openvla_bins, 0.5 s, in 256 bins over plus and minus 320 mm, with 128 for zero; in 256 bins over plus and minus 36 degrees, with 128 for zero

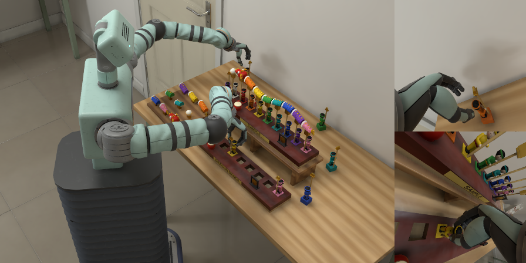R 144 43 1887, -22 89 39, 97 22 3, 14, tips 13 27 104, 20 52 105, 6 54 105. L 221 -331 2247, 30 77 57, -60 61 -51, 40, tips 13 -13 105, 20 -66 105, 5 -65 105. Base. Camera 1381, -2 -74 -67

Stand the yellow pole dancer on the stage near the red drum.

128 128 129 128 128 128 51 128 124 129 128 129 128 128 132 129 134 142 138 130 128 127 49 128 124 128 128 132 128 128 132 128 128 128 128
